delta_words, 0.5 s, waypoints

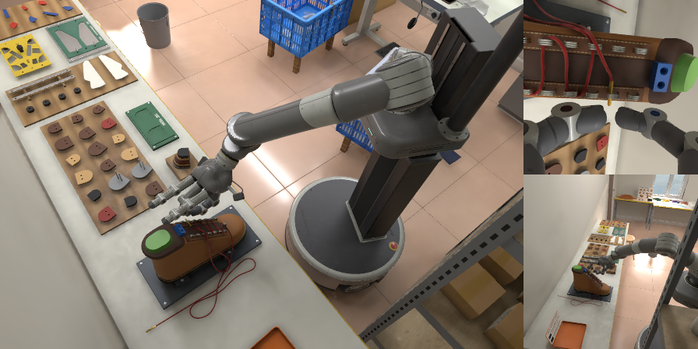R -151 932 504, -53 69 -50, -52 -73 -45, 7, tips 0 -16 157, 30 125 157, 0 14 160, -30 124 157. Base. Camera 1128, 4 82 57, 100 -5 0

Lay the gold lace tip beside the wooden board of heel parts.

R left 13 down 16 near 10 tipnear 4 ccw 5 tipright 3 open 1t500500500i500500500m500500500r500500500
